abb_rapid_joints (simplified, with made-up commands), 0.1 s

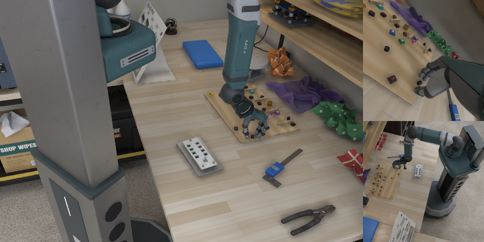R joints 34 83 99 -39 0, 465 -260 25, 0 0 -100, 83 -56 0, 27, tips 15 26 125, 24 68 125, 6 68 125. Torso joints 860. Base. Camera -430 -616 761, 64 49 -59, 62 -79 2
MoveAbsJ [34.5,82.9,98.9,-38.8,-0.1], v10, fine, tool0;
g_MoveTo 26.9;
Set_thumb [15.2,26.2,124.5];
Set_index [24.2,67.9,125.2];
Set_middle [6.1,68.2,124.8];
Set_torso [860.1];
Set_base [0.0,0.0,0.0];

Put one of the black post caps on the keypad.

MoveAbsJ [34.4,82.9,98.9,-38.8,-0.1], v10, fine, tool0;
g_MoveTo 17.4;
Set_thumb [15.2,31.9,124.5];
Set_index [24.2,64.1,125.1];
Set_middle [6.1,64.3,124.8];
